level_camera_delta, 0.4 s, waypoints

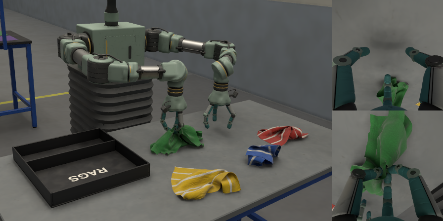R 52 597 1423, 0 100 0, -54 0 84, 3, tips 0 -13 143, 11 2 143, -4 2 142. L 241 606 1541, -1 100 1, 90 1 -43, 89, tips 0 53 147, 46 -26 147, -45 -26 147. Base. Camera 655, 1 34 94, 100 -4 0

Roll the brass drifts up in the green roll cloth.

R499496500500500500508t500517490i475490482m522488482 L500500500500500500501t500500500i500500500m500500500 B500500500
